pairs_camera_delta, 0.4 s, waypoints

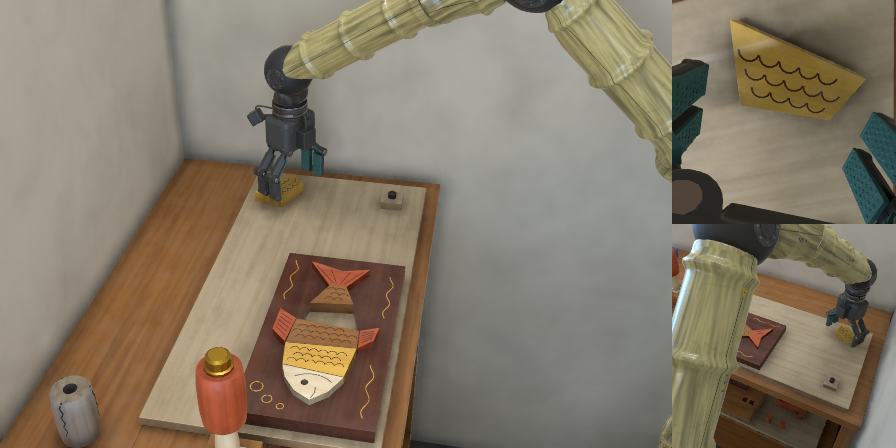R -84 -79 1565, -1 81 58, 65 -44 62, 106. Base. Camera 906, 0 -81 -58

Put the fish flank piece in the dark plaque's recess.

position x=-1 y=+12 z=+9 rotation rx=+0.0 ry=+0.0 rz=+0.1 grip=-31 | base forward=+0 left=+0 turn_left=+0.0
